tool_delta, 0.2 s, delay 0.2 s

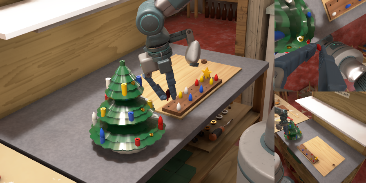R 68 524 1017, 20 97 10, 97 -21 14, 12. Camera 690, -3 45 89, 100 6 0

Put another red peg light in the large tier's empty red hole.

R435429484499504460496
